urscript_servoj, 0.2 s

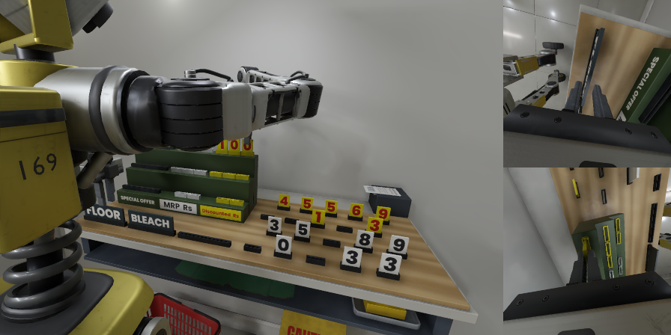R joints 96 39 -82 75 91 -102 136, 530 -245 255, 0 0 -100, -99 17 0, 5. L joints 103 44 -121 127 -96 67 -18, 329 157 93, 0 0 -100, 98 -17 0, 22. Torso joints 481. Base. Camera -298 -344 399, 96 10 -28, 11 -99 2
servoj([1.6713, 0.6851, -1.4331, 1.3103, 1.5951, -1.7878, 2.3738]) # right
rq_move(244) # right
servoj([1.7975, 0.7644, -2.1079, 2.2246, -1.6741, 1.1746, -0.3094]) # left
rq_move(204) # left
set_torso([0.481])
set_base([0.000, 0.000, 0.0000])

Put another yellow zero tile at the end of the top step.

rq_move(255) # right
servoj([1.7574, 0.7527, -2.1249, 2.2024, -1.7183, 1.1507, -0.3029]) # left
set_base([0.000, 0.000, 0.0001])
